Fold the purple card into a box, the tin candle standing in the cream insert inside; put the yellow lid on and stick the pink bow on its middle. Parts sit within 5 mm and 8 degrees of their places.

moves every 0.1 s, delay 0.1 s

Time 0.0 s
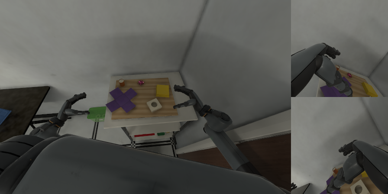C557 R540604324404520520517484597096t517487622i529606624m506607625r482607621e599597204 L412618322586528543537523410096t517513622i529394624m506393625r482393621e419598205

hold
Re495504499
Re486510497
Re480514497
Re477515497
Re474516498
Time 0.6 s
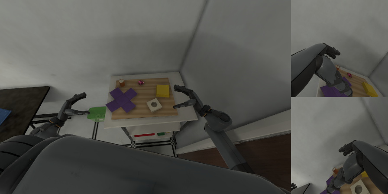C557 R540605324404520520517484597096t517487622i529606623m506607625r482607621e594601204 L412619322586528543537523410096t517513622i529394624m506393625r482393621e419598205

Re478513499
hold
hold
hold
B500500501
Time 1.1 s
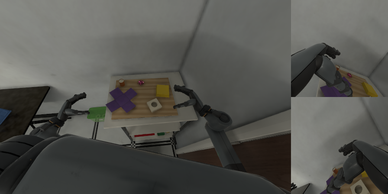C557 R541604324404520521517484597096t517487622i529606623m506607625r482607621e586606203 L412618322586528543537523410096t517513622i529394624m506393625r482393621e420598205

B500500509
B500500524
R499500500 L499500499 B501500542
R498500500 B501500555
B501500564
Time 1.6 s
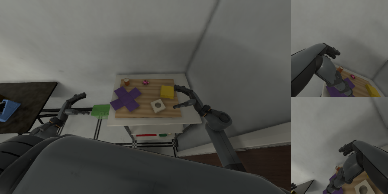C557 R540605324404520520517484597096t517487622i529606623m506607625r482607621e586606203 L412618322586528543537523410096t517513622i529394624m506393625r482393621e419598204

L499500500 B500500569
B501500571
B501500569
R500500500 B501500562
B500500553
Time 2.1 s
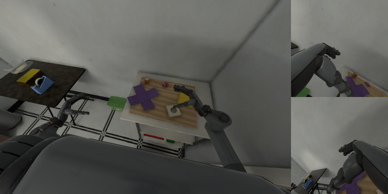C557 R540604324404520520517484597096t517487622i529606623m506607625r482607621e586606201 L412618322586528543537523410096t517513622i529394624m506393625r482393621e419598206

B500500540
B500500524
R501500499 L501500500 B502500509
R502500499 L502500501 B511500501
B526500500
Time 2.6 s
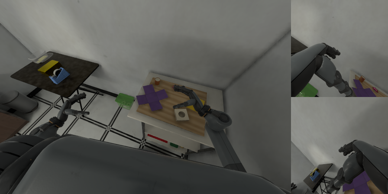C557 R540604324404520520517484597096t517487622i529606623m506607625r482607621e586606203 L412618322586528543537523410096t517513622i529394624m506393625r482393621e420598205

B540500502
B544500503
B539500504
B525500503
hold
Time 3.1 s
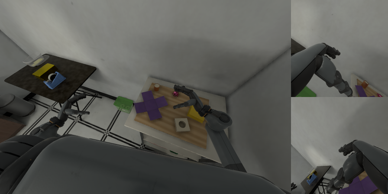C557 R540605322404520520517485597096t517487622i529606623m506607625r482607621e586606199 L412619321586529542537522410096t517513622i529394623m506393625r482393621e419597201

hold
hold
hold
hold
R501502506
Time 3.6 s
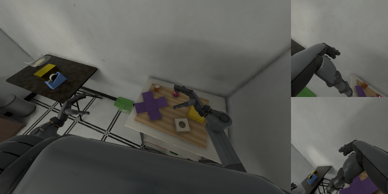C557 R540604324404520521517484597096t517487622i529606623m506607625r482607621e586606203 L412618322586528543537523410096t517513622i529394623m506393625r482393621e420598205

hold
hold
hold
R500500500
R500500505500501501500
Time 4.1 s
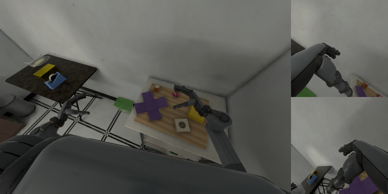C557 R540604324404520520517484597096t517487622i529606623m506607625r482607621e586606204 L412618322586528543537523410096t517513622i529394623m506393625r482393621e420598205

R498500508500503502500e501500502
R497500509500505503500e503499502
R496499511500507503500e503500503
R495501514499509504500e502501505
R495504517497511504500e503501505
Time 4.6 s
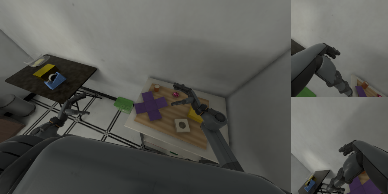C557 R539604330406515530528486595096t517487622i529606623m506607625r482607621e587606205 L412618322586528543537523410096t517513622i529394623m506393625r482393621e419598205

R496508518495513504500e503500506
R496512517494514504500e504500506
R496518515492515503500e504500507
R496526512489516502500e505500508
R497533509486516501500e505499509
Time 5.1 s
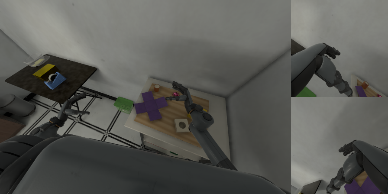C557 R537611338414514550550499587096t517487622i529606623m506607625r482607621e589606208 L412618322586528543537523410096t517513622i529394623m506393625r482393621e419598204

R498540504483516498500e505499508
R500545499482517494500e503500508
R507545495482518491500e500502506
R518541493482519488500e497504505
R526536491482520486500e496504505
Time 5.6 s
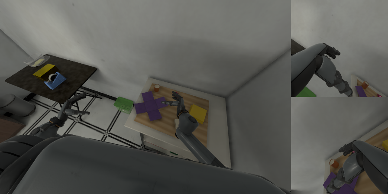C557 R539634339435538566575517564096t517487622i529606623m506607625r482607621e590607212 L412619322586528543537523410096t517513622i529394623m506393625r482393621e420598204

R531533487482520486500e496503506
R531530482481519486500e497503505
R529527477480517486500e496503505
R526523474480516487500e496503505
R522519472481514488500e496503505
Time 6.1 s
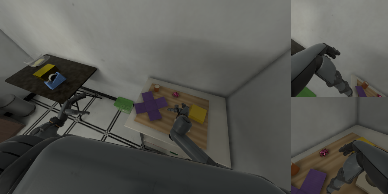C557 R557654328476576560596511525096t517487622i529606623m506607625r482607621e588609214 L412619322586528543537523410096t517513622i529394623m506393625r482393621e419598204

R519516471482512489500e497503505
R516512472483511490500e497502504
R513508474484509492500e497502504
R510505478487507493500e498502504
R507503482490505494500e498502503
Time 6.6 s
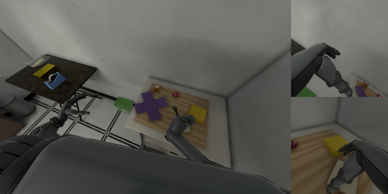C557 R565660313497593538600500507096t517487622i529606623m506607625r482607621e587609216 L412619322586528543537523410096t517513622i529394623m506393625r482393621e420598205

R505502486492504496500e498501502
R504501491494503497500e498501502
R502501496e499501502
hold
hold
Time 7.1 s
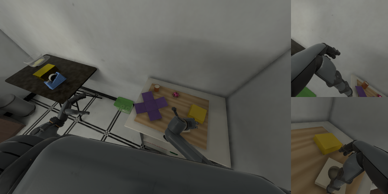C557 R567661307505596528600495502096t517487622i529606623m506607625r482607621e586610217 L412618322586528543537523410096t517513622i529394623m506393625r482393621e420598204

hold
Rt500499500i500501500
Rt500494498i501507497m500504498r500502499
Rt500486493i501511494m500512493r499508496
Rt500481489i502519488m500515490r498516490
Rt500482487i502518486m500515488r498517488
Ri502514488m500510491r499511491
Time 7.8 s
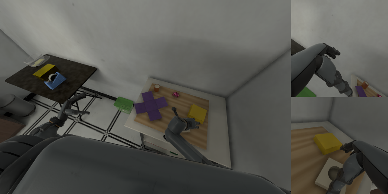C557 R567661308505596528600495502096t517471613i530619617m506620616r481619614e586610217 L412618322586528543537523410096t517513622i529394623m506393625r482393621e419598204

Rm500509493r499507494
Ri500503496r499506495
hold
R499504500t500505503i499493506m500495505r501493505
R497512499501500499500t500508508i499488510m500488510r501487510
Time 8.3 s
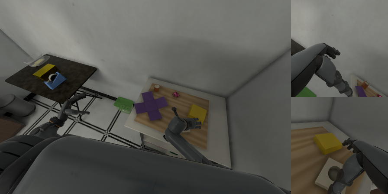C557 R567661308505596528600495502096t517463607i532629607m506631608r480630605e586610217 L412618322586528543537523410096t517513622i529394623m506393625r482393621e419598204

R496518499502500499500t500512509i499487510m500488510r501488510
R498520499t500513508i498487509m500487509r501489508
R499519499t500512506i499487508m500487508r501488507
R500518500i499486506m500487505r501487505
R500514500i499486504m500487503r501487503
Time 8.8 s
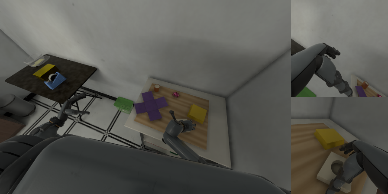C557 R566671307505595529600494502096t517481619i529609622m506611623r482610619e584611217 L412618322586528543537523410096t517513622i529394623m506393625r482393621e420598204

Ri499490502m500488501r501490501
Rt500501500i500499500m500488500r501489500
R500500500t500503501i500502500m500495500r500495500
Rt500508503m500495500r500495500
hold
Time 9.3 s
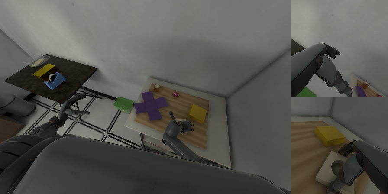C557 R566674307505595529600494502096t517485621i529601625m506595624r483595621e583611217 L412618322586528543537523410096t517513622i529394623m506393625r482393621e420598205

Rt500503501i500496501m500499500r500497500
Rt500506501i500494501m500497500r500499500
Rt500510502i500493501r500498500
Rm500496500
Rt499512504i499492500m500490500
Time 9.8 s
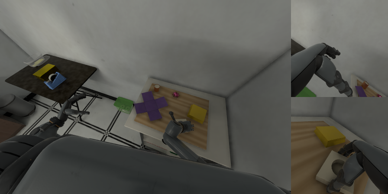C557 R566674307505595529600494502091t517488622i528596626m506595624r483595621e583611217 L412618322586528543537523410096t517513622i529394623m506393625r482393621e419598204

Ri499491500m500489500
Ri500493500m500490500
R499495499t500515504i500495500m500492500e503499501
R499483500e505497500
R496475504500496499500e506497501
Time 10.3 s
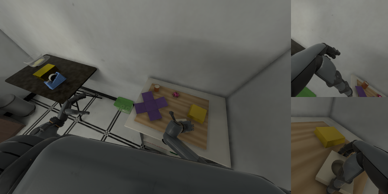C557 R566672307505595529600494502091t517486621i528594625m506594625r483594621e584611217 L412618322586528543537523410096t517513622i529394623m506393625r482393621e419598204

R489477509500489499500e508497504
R483484513500484500500e509497507
R481492515500483500500e509496510
R481497515500482500500
R481500516500482500500
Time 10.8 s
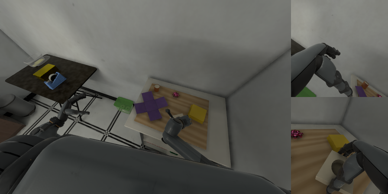C557 R558663313499595530597493525091t517486622i528594625m506594625r483594621e588610220 L412619322586528543537523410096t517513622i529394623m506393625r482393621e420598205

R481500515500482500500
R481500515500482500500
R481500515501482500500
R481500515501482500500e510495514
R482500516500482500500
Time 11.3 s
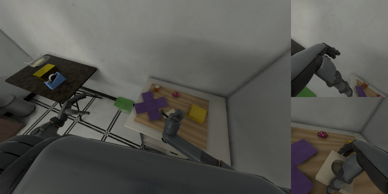C557 R547663322489595528580492559091t517486622i528594625m506594625r483594621e593607228 L412619322586528543537523410096t517513622i529394623m506393625r482393621e420598205

R481500516500482501500
R481500515500482501500
R482500515500482500500
R481499516500482500500
R481499516500482500500e506494520
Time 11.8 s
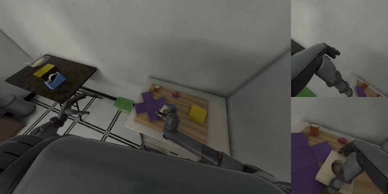C557 R537663330481595523559492581091t517486622i528594625m506594625r483594621e595606235 L412619322586528543537523410096t517513622i529394623m506393625r482393621e420598205

R481500516500482500500t500513504i500493501r500497500e506493521
R481500516500482500500e504493520
R481499515500482500500e502493520
R481499515500483500500e502492521
R481499516500482500500
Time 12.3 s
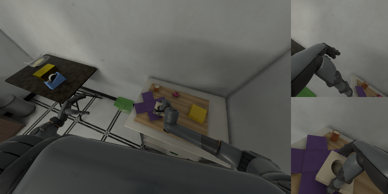C557 R526663338475596516528491596092t517486621i528594625m506593625r483593621e597602245 L412618322586528543537523410096t517513622i529394623m506393625r482393621e419598204

R481499517500482500500
R481500516500482501500
R480500516500482501500
R480500516500482500500
R481500516500483500500
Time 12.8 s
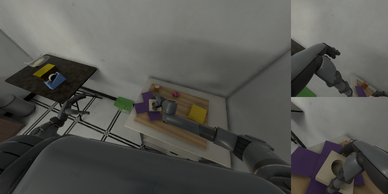C557 R515663347471596507494491599092t517485621i528594625m506593625r483593621e596597259 L412618322586528543537523410096t517513622i529394623m506393625r482393621e419598204

R484501514500485500500
R488503510500489500500
R493504506500494500500
hold
R499500500501499500500
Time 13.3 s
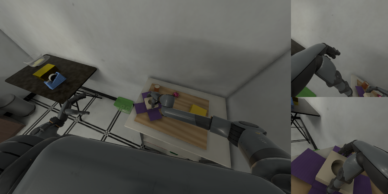C557 R508665352471596500473492596092t517485621i528594625m506593625r483593621e593592271 L412619322586528543537523410096t517513622i529394623m506393625r482393621e420598204

hold
hold
R501509499498500499500
R501518498496499498500e495497508
R500519498497499499500
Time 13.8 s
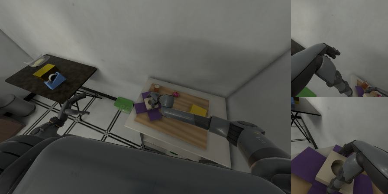C557 R508669351473596498472494596092t517485621i528594625m506593625r483593621e592592272 L412618322586528543537523410096t517513622i529394623m506393625r482393621e419598205

R501516500
R500509499
R500502499
hold
hold
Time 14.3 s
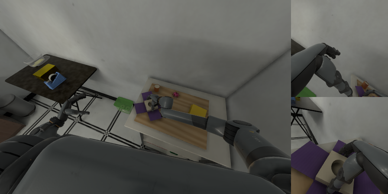C557 R509673351473596497472495596092t517485621i528594625m506593625r483593621e590593272 L412618322586528543537523410096t517513622i529394623m506393625r482393621e419598204

Rt500510503i500495501m500494500r500498500
R500499500t500503501i500498500m500498500r500499500
R500498500t500499500i500501500m500501500r500501500
R500498500t500499500i500502500r500502500
R500498500t500498499i500502500m500502500r500503500
R500495500t500498499i500502500m500503500r500503500
R500485500t500495497i501506500m500507500r499507500
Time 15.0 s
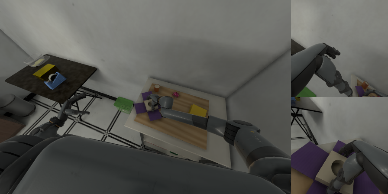C557 R508672351473596497472495596096t517483620i528596625m506595625r483595621e590593272 L412618322586528543537523410096t517513622i529394623m506393625r482393621e419598204

R503475500t500492496i502515496m500517497r499516498
R515472500500499500500t500495497r499513497
R530475499500497500500t500500499i501507496r499509497
R543483498501497499500t500503501i501507497r500503499e532470494
R551490498501497499500t500504502i501507497
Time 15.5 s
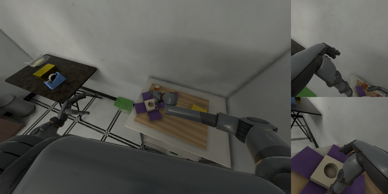C557 R515661351473596497470495595096t517477617i529607623m506612622r482611618e599585272 L412619322586528543537523410096t517513622i529394623m506393625r482393621e420598204

R554494498501496500500t500503502
R553495497501496500500t500502501i500502499
R553494498501497499500
R553494498501497499500
R553494498502496500500i500501499
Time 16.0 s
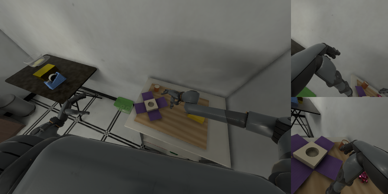C557 R546657349475597498464492593096t517481619i530612621m506613622r481613618e615566265 L412619322586528543537523410096t517513622i529394623m506393625r482393621e419598205

R554494498502496500500
R553494498501497499500i500503498
R553494498501497499500
R552495497501496500500
R552495497501497500500e500479504
